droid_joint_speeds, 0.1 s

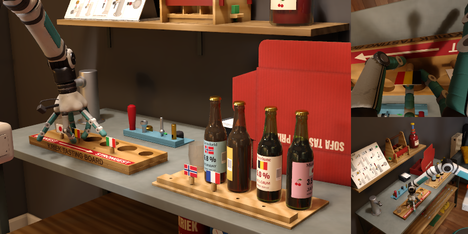R joints -21 53 79 -9 48 10, 669 198 52, 6 -11 -99, 96 29 2, 31, tips 0 -24 146, 112 -37 129, 14 19 147, -14 19 146, -112 -37 129. Torso joints 712. Camera -522 -933 510, 82 52 -24, 53 -85 -2

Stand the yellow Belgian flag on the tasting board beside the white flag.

[0.02, -0.27, 0.08, 0.03, 0.19, -0.06, 0.84, 0.000, 0.032, 0.010, 0.000, 0.000, 0.000, -0.009, -0.019, 0.002, 0.020, -0.020, 0.010, 0.000, 0.000, 0.000, 0.000]
